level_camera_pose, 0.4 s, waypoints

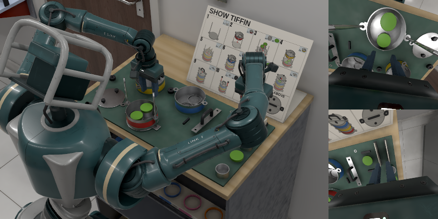R 232 1057 1124, 7 99 8, 77 -1 -63, 16. L -113 1070 1259, 1 100 0, -78 1 63, 42. Base. Camera 1177, -4 68 73, 100 6 0
R558764531507599508577499437016 L472767565501600500422501563042 B500500500

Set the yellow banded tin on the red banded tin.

R557772538510599512577500437016 L474778569500600501423500564020
